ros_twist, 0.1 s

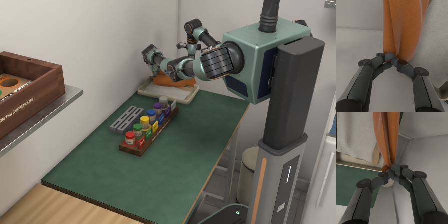R 637 -154 135, 8 -7 -99, 74 -66 11, 0, tips 0 -3 142, 12 7 146, -12 4 144. L 760 -11 99, 45 -50 -74, -52 53 -67, 0, tips 0 7 142, 12 -4 145, -12 -6 144. Base. Camera -840 1192 1106, 66 -53 -54, -62 -79 2

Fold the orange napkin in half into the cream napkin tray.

right_twist: {linear: {x: 0.021, y: -0.030, z: 0.002}, angular: {x: -0.03, y: -0.03, z: 0.19}}
right_gripper: {position: 0.000}
right_thumb: {thumb_x: 0.000, thumb_y: 0.000, thumb_z: 0.000}
right_index: {index_x: 0.000, index_y: 0.000, index_z: 0.000}
right_middle: {middle_x: 0.000, middle_y: 0.000, middle_z: 0.000}
left_twist: {linear: {x: -0.006, y: -0.003, z: -0.002}, angular: {x: -0.04, y: 0.07, z: 0.07}}
left_gripper: {position: 0.000}
left_thumb: {thumb_x: 0.000, thumb_y: 0.000, thumb_z: 0.000}
left_index: {index_x: 0.000, index_y: 0.000, index_z: 0.000}
left_middle: {middle_x: 0.000, middle_y: 0.000, middle_z: 0.000}
cmd_vel: {linear: {x: 0.000, y: 0.000}, angular: {z: 0.00}}
